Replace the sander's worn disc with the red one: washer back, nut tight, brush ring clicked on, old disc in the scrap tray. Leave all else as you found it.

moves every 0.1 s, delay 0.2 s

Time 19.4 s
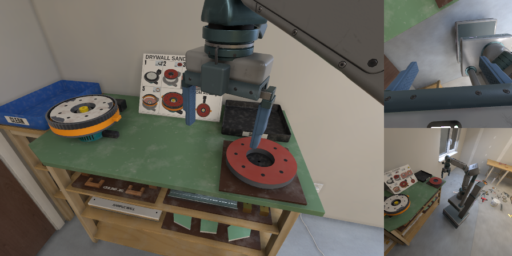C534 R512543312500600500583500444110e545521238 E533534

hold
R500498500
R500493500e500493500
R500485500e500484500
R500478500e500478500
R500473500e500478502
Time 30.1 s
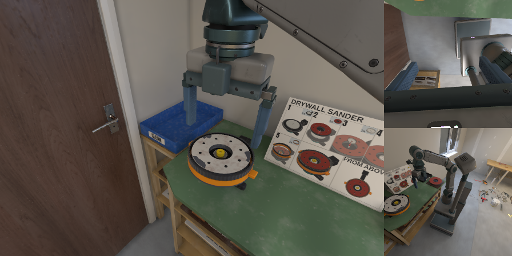C534 R512543312500600500583500444110e544521238 E533534

B503499488
R499500499
hold
hold
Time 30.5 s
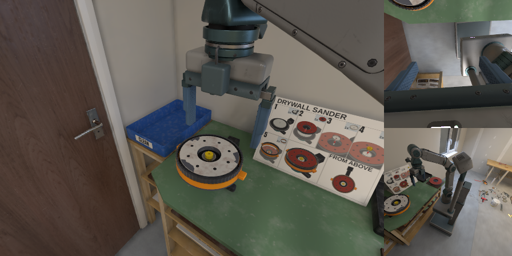C534 R512543312500600500583500444110e545521238 E533534

hold
B500500500 E499500
E486508
E459523
E429541
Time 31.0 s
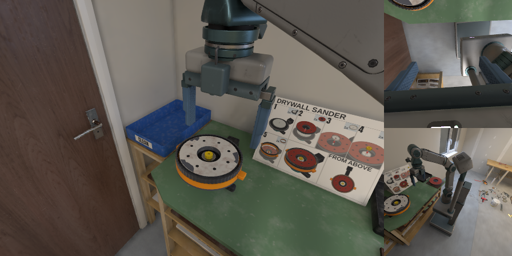C534 R512543312500600500583500444110e545521238 E533534

E410551
E414549
E439535
hold
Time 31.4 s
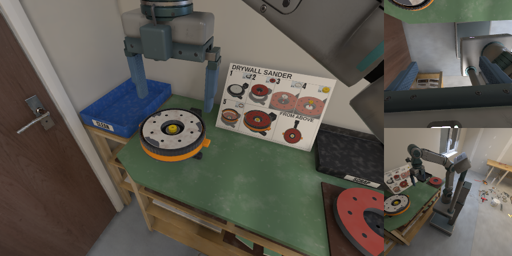C543 R488539314500600500595500468110e539517252 E517543

hold
hold
hold
hold
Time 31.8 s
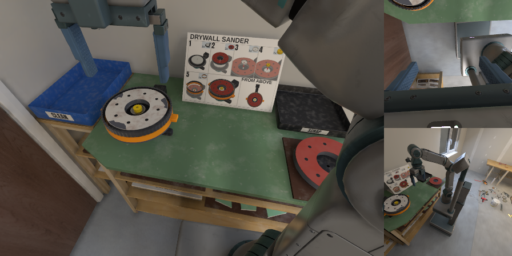C549 R474537313500600500599500483110e534515260 E508548

hold
R498505505500505500497
R495512513500511500500
R491523524500521500492
R487531533500529500483
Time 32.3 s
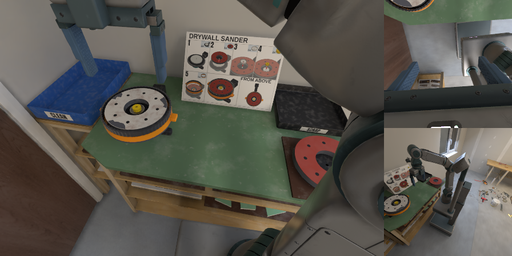C549 R474538314500600500598500479107e534515261 E508548

R485537538500534500500
R484539541500536500491
R485539542500536500500
R485539542500536500492
